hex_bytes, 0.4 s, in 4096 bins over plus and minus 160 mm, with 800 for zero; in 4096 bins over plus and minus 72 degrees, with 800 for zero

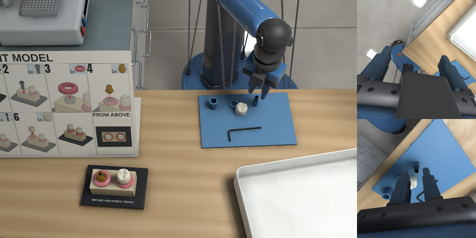R 208 958 650, 0 100 0, 84 0 -54, 26. L 600 773 552, 0 100 0, -83 0 -56, 94. Base. Camera 1039, -1 86 51, 100 1 0

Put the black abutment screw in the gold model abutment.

8017FE932800800800B88800800800800800800000800800800
